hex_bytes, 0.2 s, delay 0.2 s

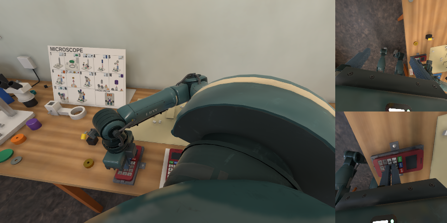R -143 461 228, 0 100 0, 13 0 99, 5. L -423 166 78, 0 100 0, 55 0 84, 110. Base. Head -57 43. Camera 1286, 0 68 73, 100 0 0

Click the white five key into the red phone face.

7EC8297C380A8037E3EED800800800800800800000800800800800800
